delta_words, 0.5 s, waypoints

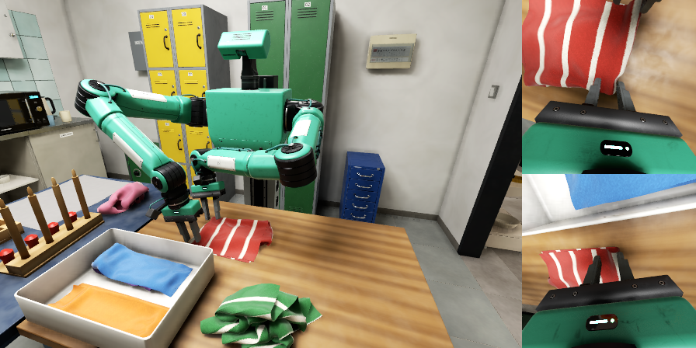R -217 474 640, 21 98 -2, -94 21 28, 30. L -176 475 767, 14 95 -29, -95 20 22, 30. Base. Camera 516, 0 38 93, 100 0 0

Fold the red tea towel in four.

R left 4 up 9 away 1 tipleft 1 open 16 L left 3 up 9 away 1 tipaway 0 open 4 B500500500
